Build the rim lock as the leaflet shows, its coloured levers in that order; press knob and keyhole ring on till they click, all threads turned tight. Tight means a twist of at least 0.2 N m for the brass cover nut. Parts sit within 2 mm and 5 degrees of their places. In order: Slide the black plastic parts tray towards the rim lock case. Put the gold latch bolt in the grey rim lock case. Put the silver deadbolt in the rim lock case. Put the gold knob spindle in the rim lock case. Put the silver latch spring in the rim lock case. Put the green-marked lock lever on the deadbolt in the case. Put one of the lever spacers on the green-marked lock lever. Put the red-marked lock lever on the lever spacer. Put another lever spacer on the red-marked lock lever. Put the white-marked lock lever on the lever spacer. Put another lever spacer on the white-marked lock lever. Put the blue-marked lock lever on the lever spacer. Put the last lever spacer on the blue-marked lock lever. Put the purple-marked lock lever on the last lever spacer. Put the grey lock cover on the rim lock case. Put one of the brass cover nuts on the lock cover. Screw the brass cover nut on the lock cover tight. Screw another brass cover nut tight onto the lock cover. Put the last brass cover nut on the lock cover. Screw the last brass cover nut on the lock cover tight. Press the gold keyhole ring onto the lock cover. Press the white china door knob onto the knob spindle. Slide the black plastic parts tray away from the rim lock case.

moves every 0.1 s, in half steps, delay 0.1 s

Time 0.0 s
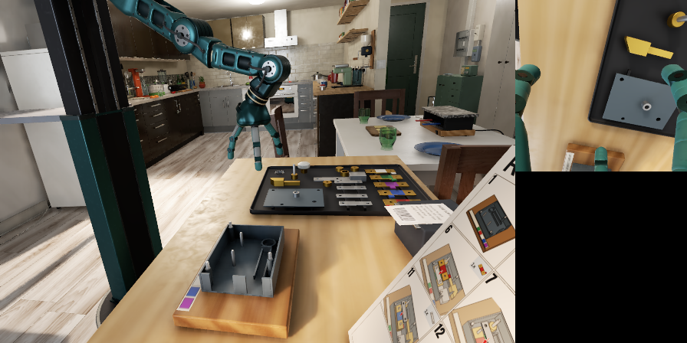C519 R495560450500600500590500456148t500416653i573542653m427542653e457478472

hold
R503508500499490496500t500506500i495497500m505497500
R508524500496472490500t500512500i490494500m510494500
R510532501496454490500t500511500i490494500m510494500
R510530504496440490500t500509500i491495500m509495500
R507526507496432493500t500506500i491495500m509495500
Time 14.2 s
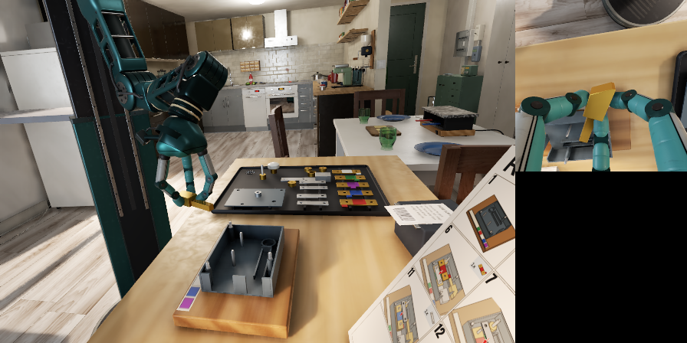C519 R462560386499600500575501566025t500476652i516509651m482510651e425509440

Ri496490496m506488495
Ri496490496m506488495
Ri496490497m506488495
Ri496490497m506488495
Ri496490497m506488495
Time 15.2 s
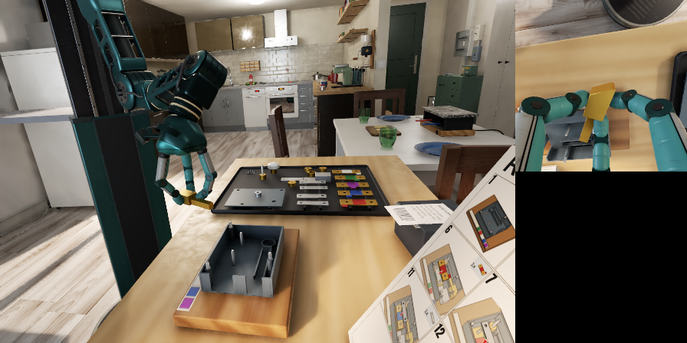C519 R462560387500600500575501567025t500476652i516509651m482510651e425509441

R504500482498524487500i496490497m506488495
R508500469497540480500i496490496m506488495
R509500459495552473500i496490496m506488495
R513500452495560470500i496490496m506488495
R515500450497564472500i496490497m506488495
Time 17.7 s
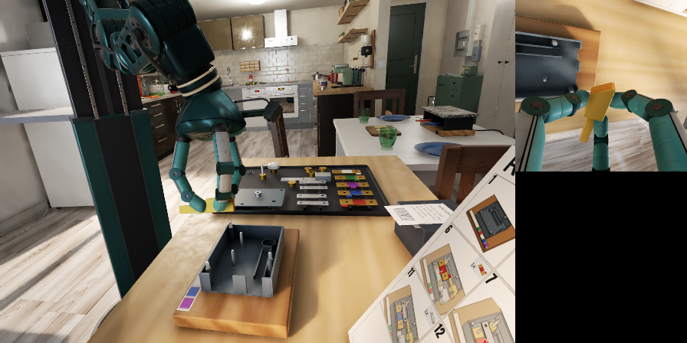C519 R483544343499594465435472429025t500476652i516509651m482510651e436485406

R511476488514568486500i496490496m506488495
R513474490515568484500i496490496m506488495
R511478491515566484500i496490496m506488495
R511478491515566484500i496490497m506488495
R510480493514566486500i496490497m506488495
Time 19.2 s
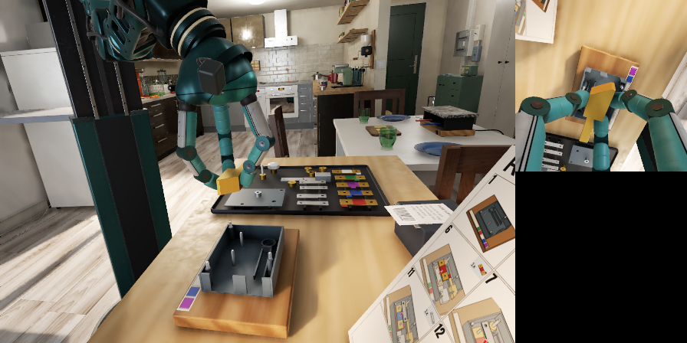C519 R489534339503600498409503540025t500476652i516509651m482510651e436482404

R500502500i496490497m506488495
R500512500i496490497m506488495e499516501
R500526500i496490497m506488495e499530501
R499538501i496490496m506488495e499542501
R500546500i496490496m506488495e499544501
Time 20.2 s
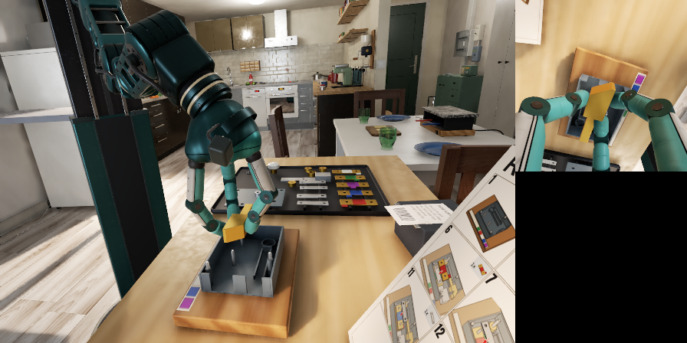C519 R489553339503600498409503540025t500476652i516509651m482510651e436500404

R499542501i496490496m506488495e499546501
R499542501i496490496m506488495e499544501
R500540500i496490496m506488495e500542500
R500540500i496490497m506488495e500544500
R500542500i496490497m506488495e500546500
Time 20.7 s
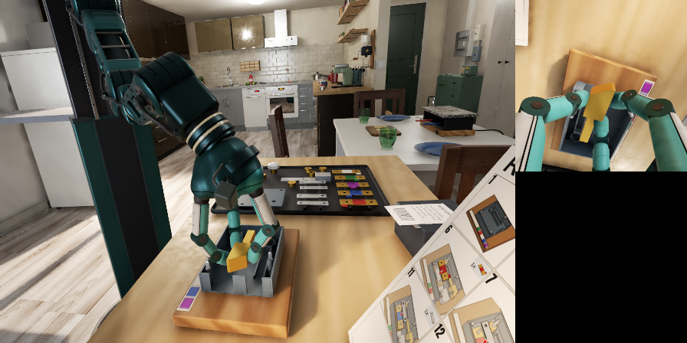C519 R489564339503600498409503540025t500476652i516509651m482510651e436512404

R500538500i496490497m506488495e500546500
R500526500i496490496m506488495e500538500
R500510500i496490496m506488495e500522500
Ri496490496m506488495e500506500
Ri496490497m506488495
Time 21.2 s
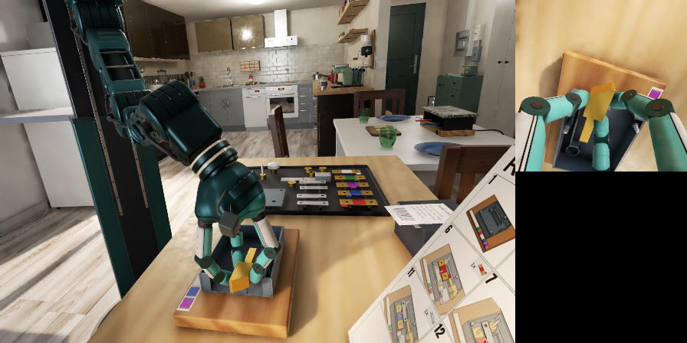C519 R489570339503600498409503540025t500476652i516509651m482510651e436519404

Ri496490497m506488495
Ri496490497m506488495
Ri496490496m506488495
R506502503i496490496m506488495
R513504507501498499500i496490496m506488495
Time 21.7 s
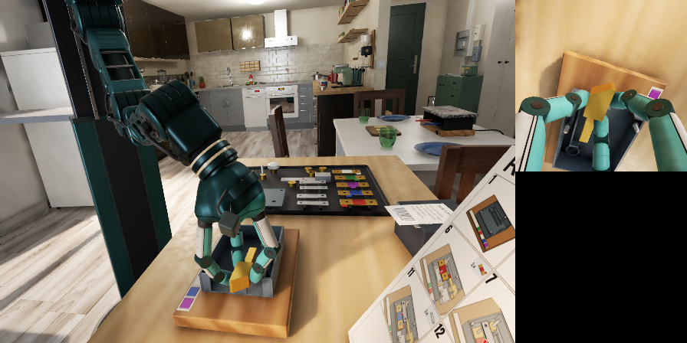C519 R489571339503600498409503540025t500476652i516509651m482510651e436519404

R516504510i496490497m506488495
R514506508500498500500i496490497m506488495
R509512506i496490497m506488495
R501514501i496490496m506488495
R499520499i496490496m506488495
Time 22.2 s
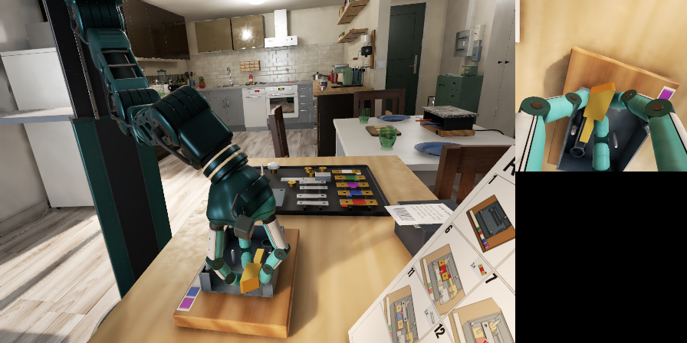C519 R492573341503600498408503539025t500476652i516509651m482510651e438519404

R499524499i496490496m506488495
R500522500500502500500i496490497m506488495
R501516501500504500500i496490497m506488495
R500510500500500500500i496490497m506488495
R497506500499494499500i495490496m506488495
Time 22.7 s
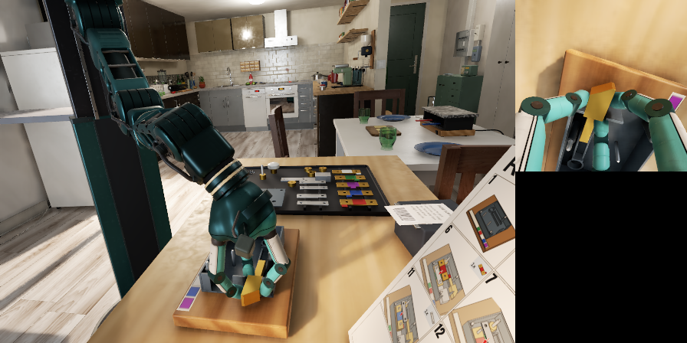C519 R492578341503600498408503540025t500476652i516509651m483510651e438519404

R497506500500494500500i495490496m506488495
R500506500500498500500i495490496m506488495
R500504500500502500500i495490496m506488495
R501504501t500514494i495493497m507492496
Rt500506498i498496499m502495499
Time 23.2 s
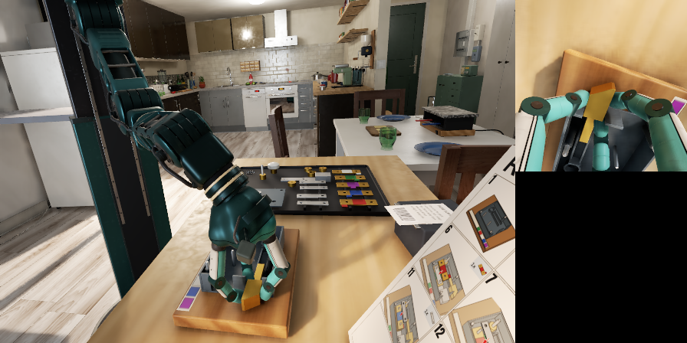C519 R492580341503600498408503539025t500476652i516509651m482510651e438518404

R500500500t500499500i501500500m499500500
hold
R500500500t500499500i502501500m499501500
Rt500499500i502501500m498501500
Rt500498500i502501500m498501500
Ri502501500m498501500
Rm498501500
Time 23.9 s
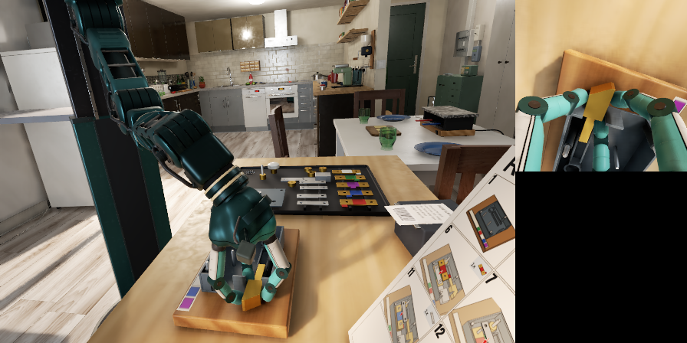C519 R492580341503600498408503539032t500472653i519511652m479512651e438518404

Rt500501500
hold
R500482500
R500458500m501500500
R491452497500502500500t500495499i508504500m495503500
R480460492501504501500t500491500i511506501m491505501
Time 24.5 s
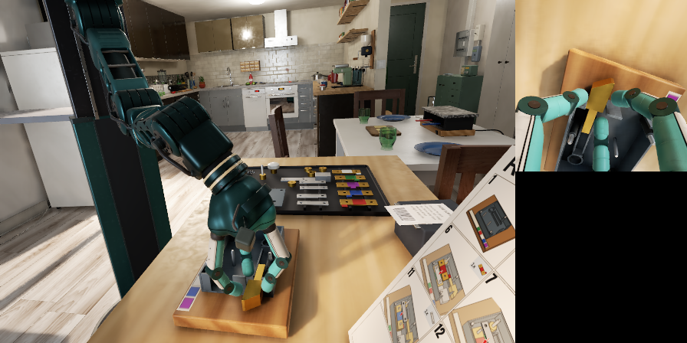C519 R491573341503600498408504539035t500472652i521512652m478513651e437519404

R471476486503506503500i510506501
R469490481503506503500
R464508479501506504500m497502500
R463522478501504504500t500499500
R473532485
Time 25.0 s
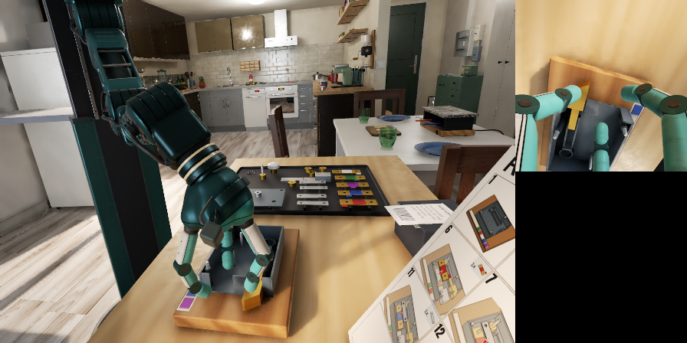C519 R483573336500600500410500543055t500464653i531518652m469518652e434518401

R486536492500502500500
R497528503
R502516510
R504506513
R505502515
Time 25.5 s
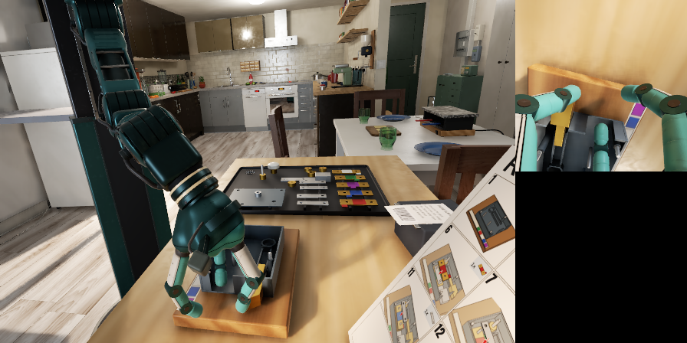C519 R481579336500600500410500544055t500464652i531518653m469518652e433520402

R503500514
R502500513
R502500510
R503498508
hold
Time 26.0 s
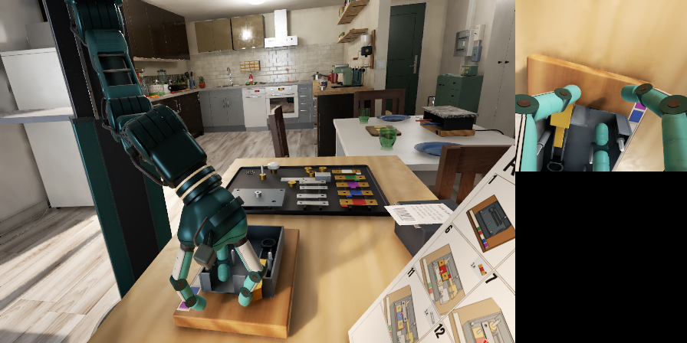C519 R482578339500600500410500544055t500464653i531518653m469518652e433523405

R500500503
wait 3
R500500503
hold
R500500500
R500496494
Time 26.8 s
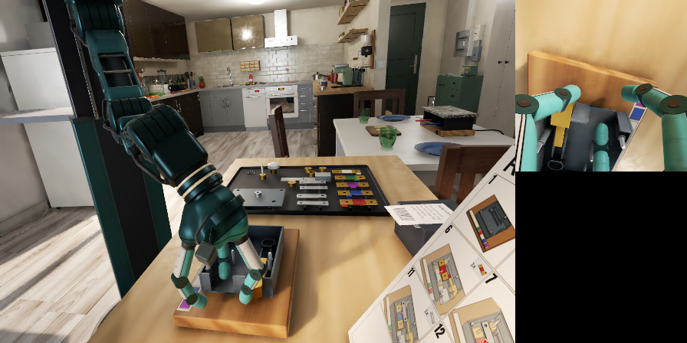C519 R482578340500600500410500544055t500464653i531518653m469518652e433523405

R498486490
R498468493
R500450497
R500436500
R500436500
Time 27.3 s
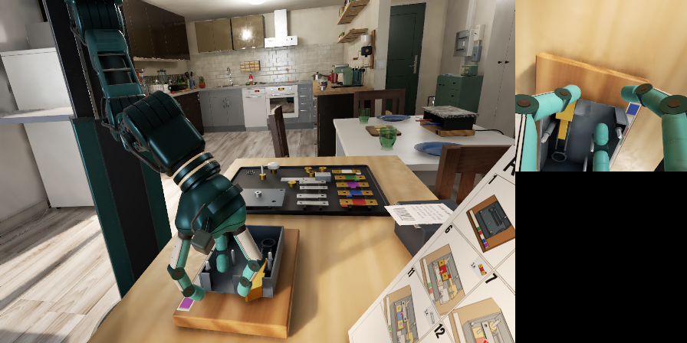C519 R482571339500600500410500544055t500464653i531518653m469518652e433521403

R500460500
R500486500
hold
hold
R517488522500490500500
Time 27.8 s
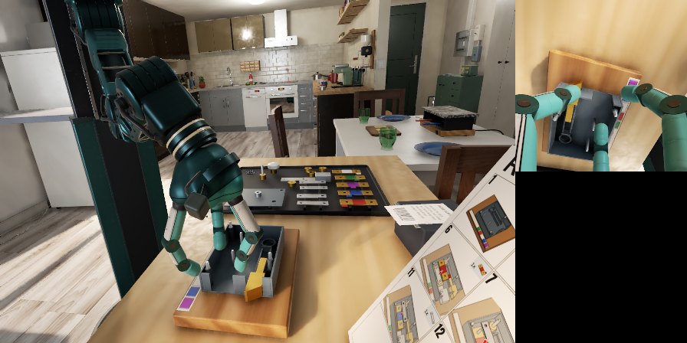C519 R482564339500600500410500544055t500464653i531518653m468518652e433520403

R536478552501480501500
R554480580503472503500
R562488597503468503500
R567496606504466501500
R566500611504466501500
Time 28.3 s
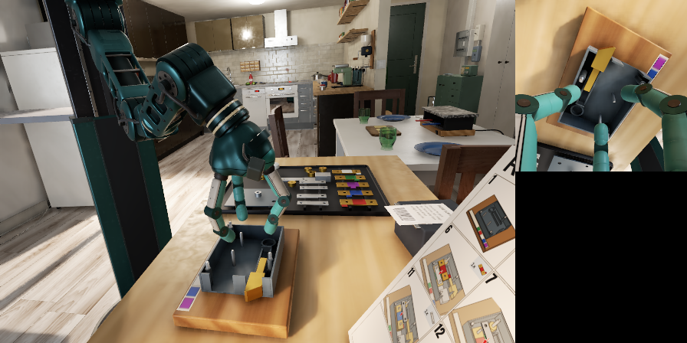C519 R495560360499600501402498521055t500464653i531518653m469518652e440524411

R564504612504466501500
R563504613503466503500
R563506613503466503500
R561510615504466501500
R559512615503466500500
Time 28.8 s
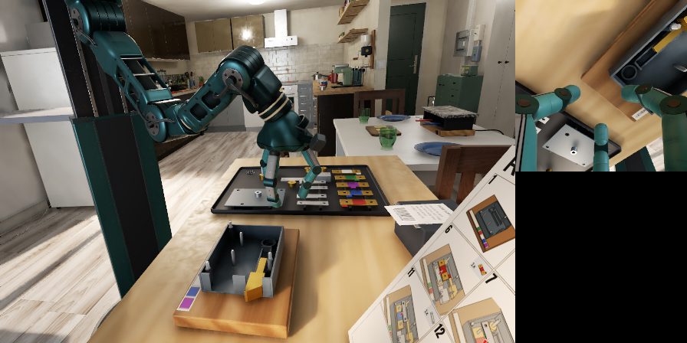C519 R512561390496600503401496489055t500464653i531518653m469518652e448527424

R559512615503468500500
R556512615503468500500
R556512615501468499500
R554514616501468499500
R553516618501468499500
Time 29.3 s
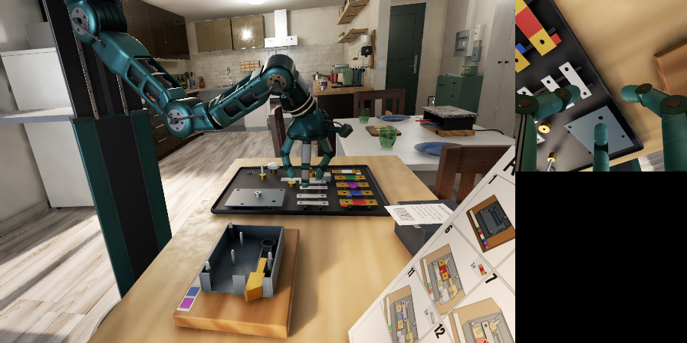C519 R527565421495600502409496460055t500464653i531518653m469518652e456527437

R550518618500468497500
R550518618500468497500
R547518618501468496500
R543520617500470494500
R537522605500472494500
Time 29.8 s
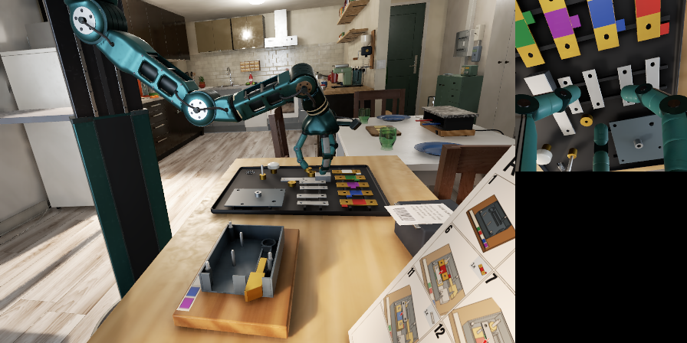C519 R540570453497600501424498435055t500464653i531518653m468518652e464522451

R531522591500474494500
R522522572500480494500
R515522553500486497500
R508514530
R503504508501498499500
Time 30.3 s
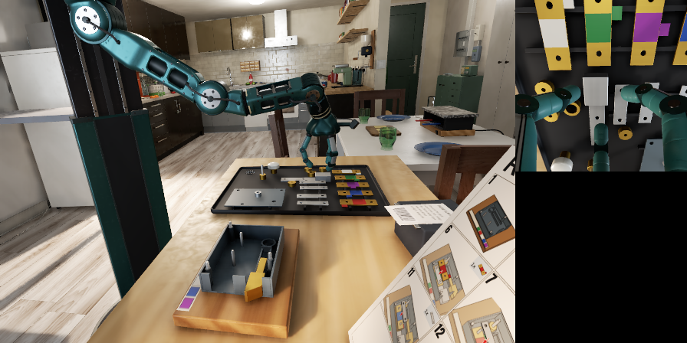C519 R546575470499600500436499423055t500464653i531518653m468518652e469518459

hold
hold
hold
hold
R501518501
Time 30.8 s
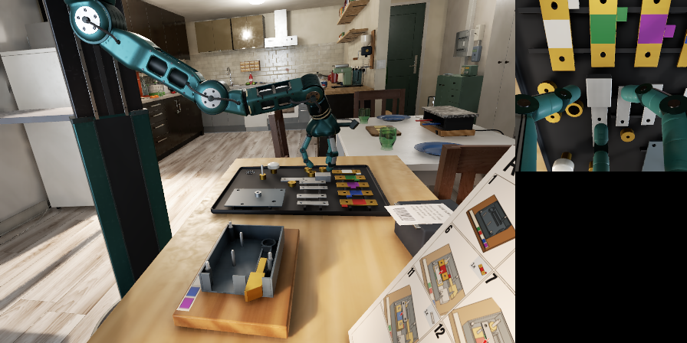C519 R546575470500600500436500423055t500464653i531518653m468518652e469518459

R503536503499500499500
R501538501
R501532501
R500522500
R500514500
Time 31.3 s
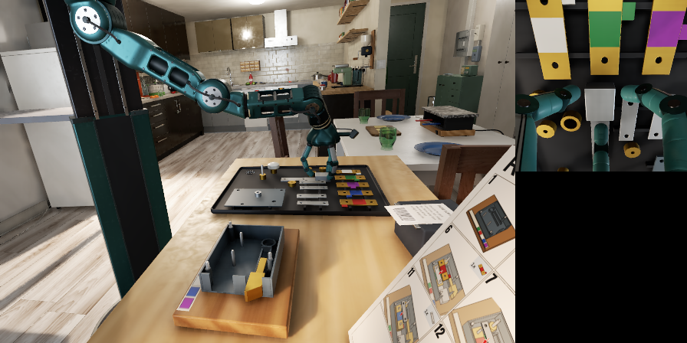C519 R546584470500600500436500423055t500464653i531518653m468518652e469517459

hold
R500502500
hold
Rt500505500i496497500m504498500
hold
Rt500505500i496497500m504498500
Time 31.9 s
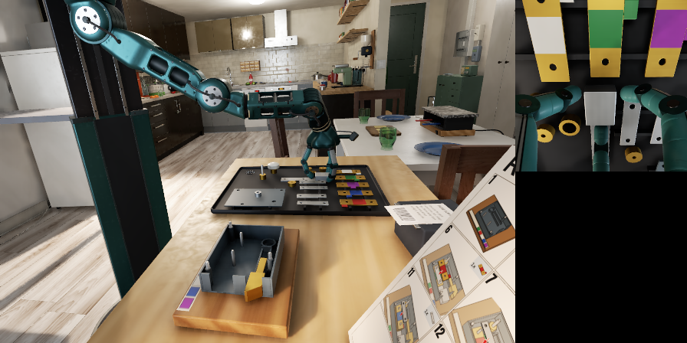C519 R546585470500600500436500423049t500467652i528516653m471517652e470517459

Rt500505500i496497500m504498500
Rt500505500i496497500m504498500
Rt500501500i496497500m499500500
Rt500502500i499499500m501499500
Rt500515494i483490492m518490492
Rt500528487i469482480m533481481
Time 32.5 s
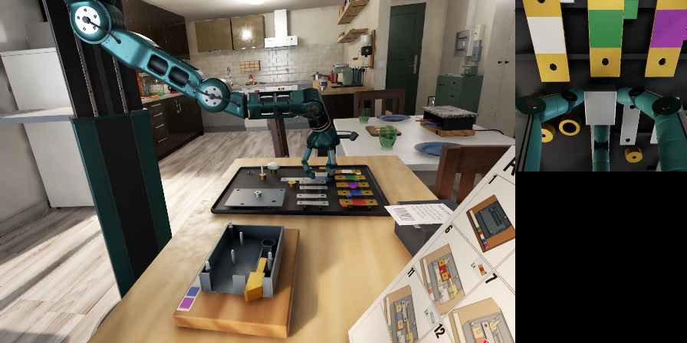C519 R546585470500600500436500423041t500471653i524514653m474515652e470517459

Rt500535480i460477469m541476470
R500494500m537479474
R500488500t500531483i463478473m529483481
R500478500t500526487i469481480m520489488
R500470500t500524489i471482482m518489490
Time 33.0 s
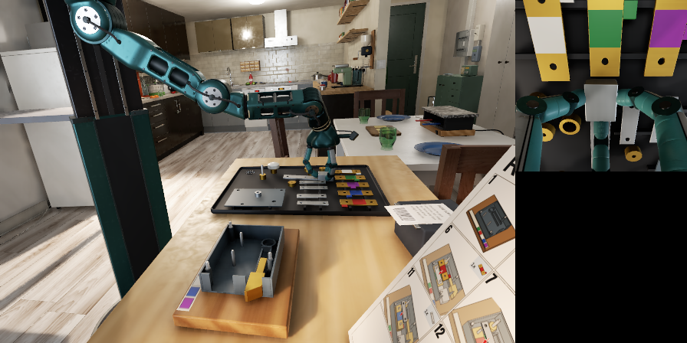C519 R546583470500600500436500423033t500473652i523513652m482511649e469517459

R500460500t500526487i469481480m520488488
R500450500t500529485i466478476m524486485
R500454500t500532482i463476472m528484481
R497474500t500534481i462475470m529483479
R497492500i462475469
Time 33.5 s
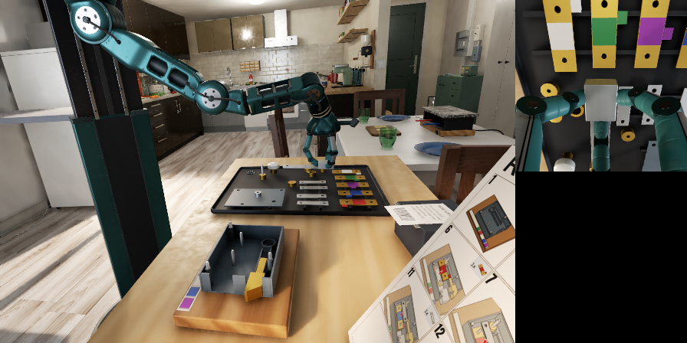C519 R546573470501600500436500423032t500473652i523513651m482511650e469518459

Ri462475470
Ri462475470
R495492485501504501500i462474470m529483480
R487484459500512503500i462474469
R473476430500522503500i463474469
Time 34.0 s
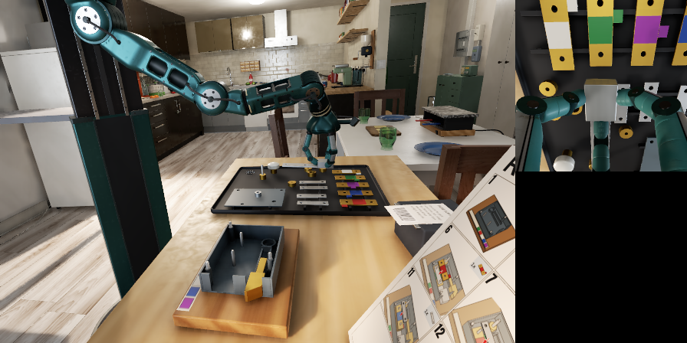C519 R545572467499600500433499426032t500473652i523513651m482511650e468519457

R463472406500530503500i463473469
R456472390500536503500i463473469m528484480
R450472385497538503500i463473469
R447474385497538503500t501534480i463473469m528484481
R446476384497536503500t501534480i463473468
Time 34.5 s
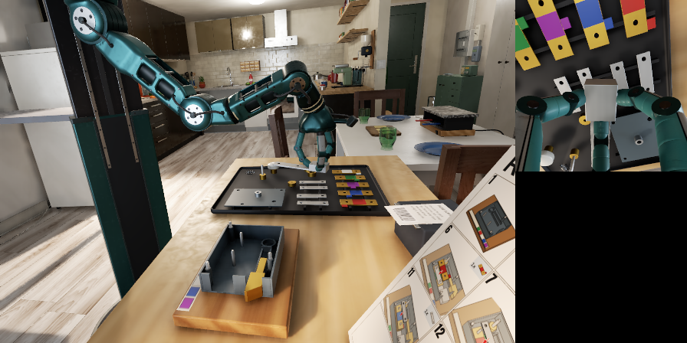C519 R534565439498600500413498451032t500473652i522513651m482511650e458528446

R444476382497536503500t501534480i463473468
R443476384497538500500t501534480i462472468m527484482
R441478385497538500500t501534480i463472468
R440480386496536501500t501534480i463472467
R440482386496536501500t501534480i462472467
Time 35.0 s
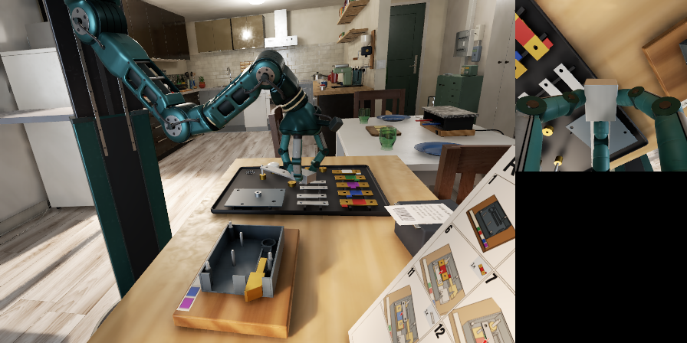C519 R518560408497600498402497483032t500473651i522513651m482511650e450531434

R439484388497538500500t501534480i462472467m526485483
R437484389496538499500t501534480i463472467
R436486388496540499500t501533481i463472468
R434490387496540499500t501534481i463471468m526485484
R434494389496540499500t501534480i463471467m525486484
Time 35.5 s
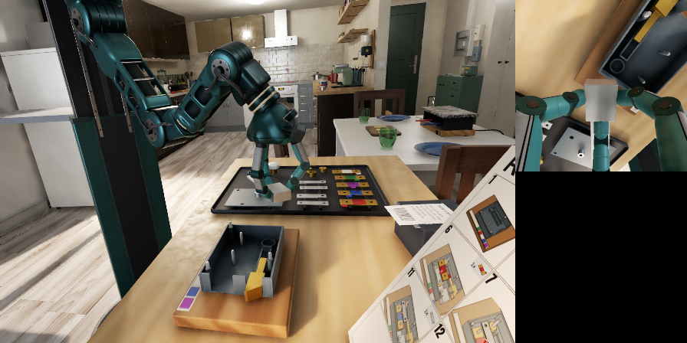C519 R501557377498600496402498519032t500473651i522513651m482511650e442530422

R433500391494542497500t501534480i463471467
R433506394497544497500t501533480i463471467
R438518403497542497500t501533481i463471468
R446530417500540497500t501533481i464471468m525486485
R459544444501534499500t501533481i464471468m524486485
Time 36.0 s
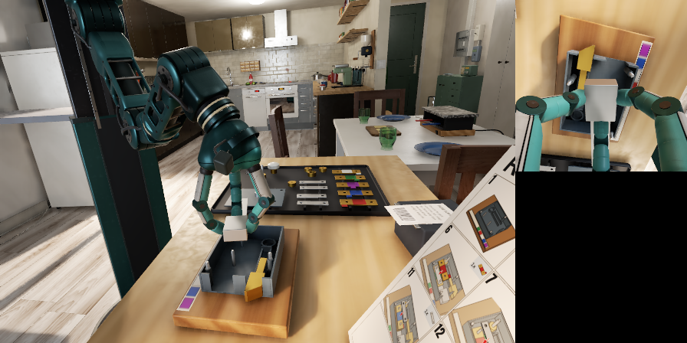C519 R485561351498600496416501555032t500474651i522513651m481511650e435528413

R478550471501524499500t501533481i464471467
R491540492501514499500t501533481i464470468
R497518500t501533481i464470468m524487486
R501502501t501533481i464470468
Rt501533481i464470468m523487486
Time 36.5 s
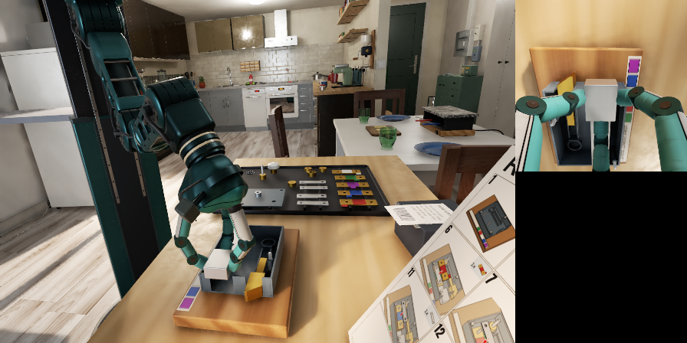C519 R481569347499600497424501565032t500474651i522513651m481511650e433529412

Rt501533480i465470468
Rt501533481i465470469
Rt501533481i465470469m523487487
R500496503t501533481i465470468m522487487
Rt501533481i465470468
Rt501533481i465470468
Rt501533480i465470468
Rt501533481i465469469m521488488
Rt501533481i465469468
R497498500503502500500t501533481i465469468
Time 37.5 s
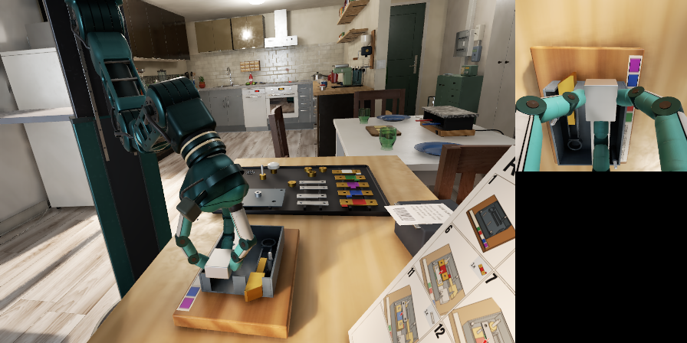C519 R482569347499600497424501565033t500474651i522513651m481511650e433529413

R497502500504502499500t501533480i466469468
R497504500t501533481i466469469
R497508500t502533481i466469469m520489489
R497510500t502533481i465469468
R499512501t502533481i465469468m520489489
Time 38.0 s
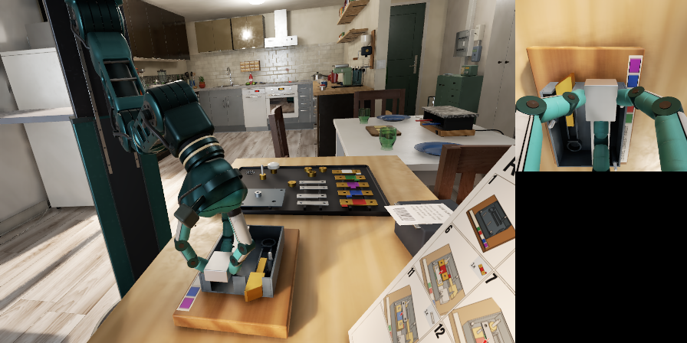C519 R481571347499600499424500565033t500474651i522513651m481511650e432530412

R500514500t502533480i466469468
R500520500t502533480i466468468m519489489
R499526501t502533481i466468469m519489490
R499536501t502533481i466468469
R499542501t500532482i462478472m533481474
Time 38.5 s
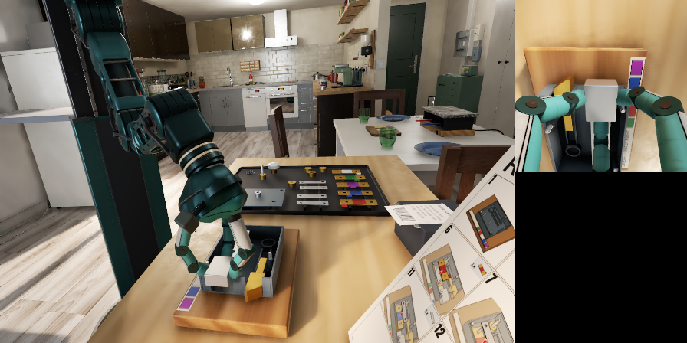C519 R481573347500600497424502565033t500474651i523513650m481511650e432530413

R499546501
R500548500
R500552500t500525488i469482482m525485483
Rt500509497i488493496m509495496
Rt500499500i500500501m500500501
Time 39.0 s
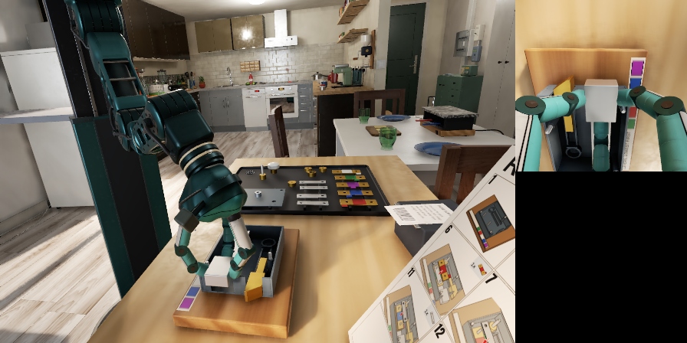C519 R481573347501600496424504565033t500474650i523513650m481511650e432530413

Rt500498500i501500501m499500500
R497548500t500498501m499500500
R497536500i501500502
R497518500t500494503i505503504m497502502
R497492500t500498502i500500502m502499500
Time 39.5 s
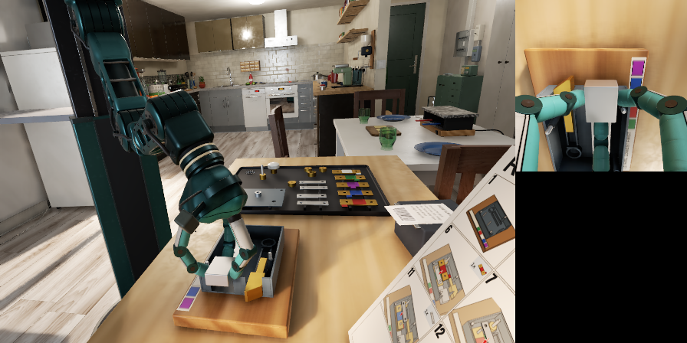C519 R481573347500600498424502565039t500471650i525514650m478513651e432530413

R497468500t500502500i495497500m507496498
R500466500t500506499i492495498m506497498
Rt500497502i504502502m492505502
hold
R500500500
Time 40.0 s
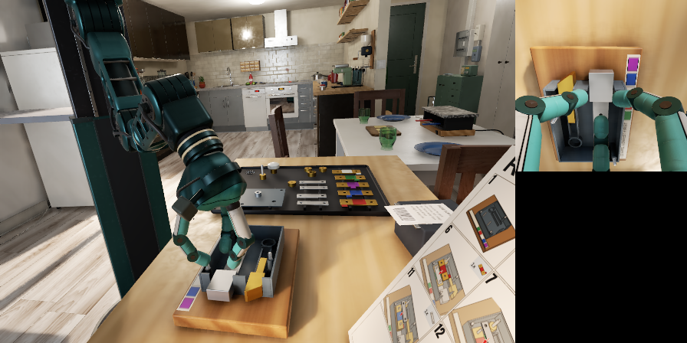C519 R481568347499600499424500565041t500470652i525514652m476514651e433529412

hold
hold
hold
R499502499
hold
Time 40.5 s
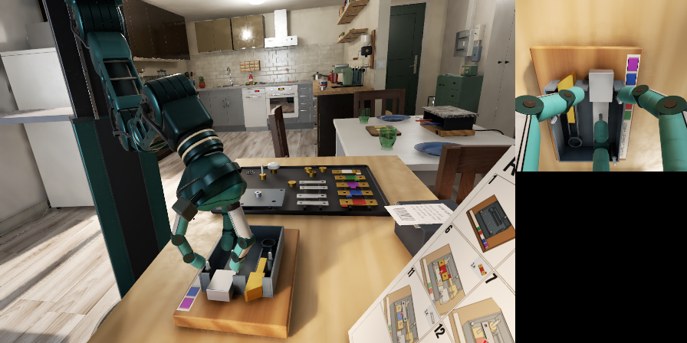C519 R481568347499600499424500565046t500468653i527516652m473516652e433529412

hold
hold
R503484523500494500500t500506499i495497500m504498500
R508466549500486500500t500511499i490495500m509495500
R514460578500478500500t500505498i495497498m505497498
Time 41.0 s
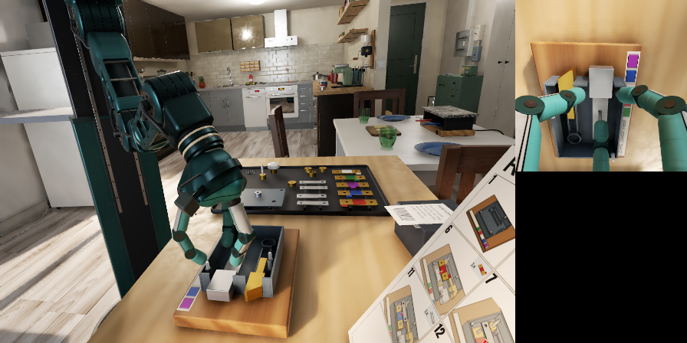C519 R482565351500600499421500562037t500474652i523514653m476514652e433531414

R520464597503474500500t500515494i482489491m519489491
R520472611504472501500t500502501i497498501m502499501
R520480617503470503500i501500503m499501503
R520488623503470503500t500498502i501501502m499501502
R521494626504470501500t500515493i482490490m518490490
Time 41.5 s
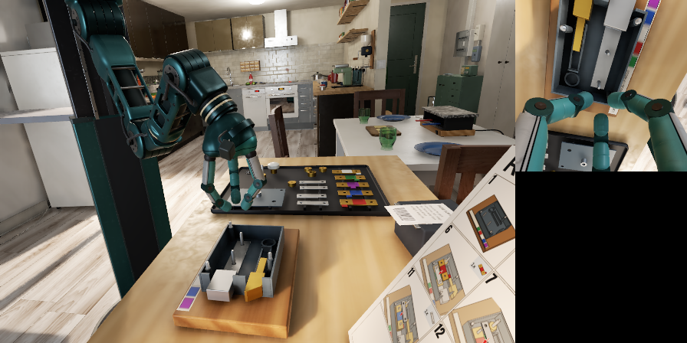C519 R487558380499600499408499540022t500479652i516509652m483510652e433538427

R521498626504470501500t500500501i501501501m499500501
R519500624504470501500t500496502
R519502624503470503500i510506505
R516504624503470503500t500497501
R516506624503470500500
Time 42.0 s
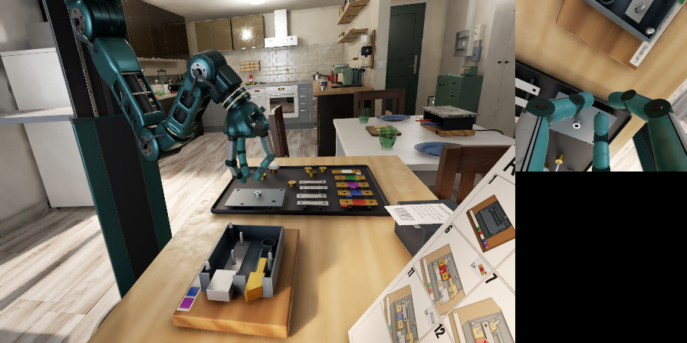C519 R492558413498600500401498513022t500480652i517510652m483510652e433543441

R516508624503470500500
R513510624503470500500
R512510623503470500500
R512512623503470500500
R513514621504470499500
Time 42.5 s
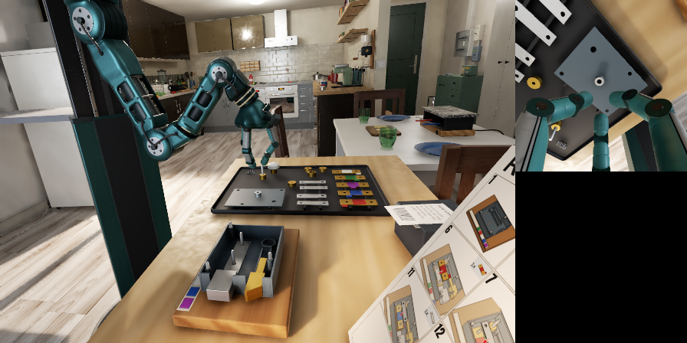C519 R496561446498600500401498485023t500480652i517510653m483510653e431546454

R511518619503468497500
R509518614501468499500
R507518605501470499500
R507518593500472497500
R504520573500476497500
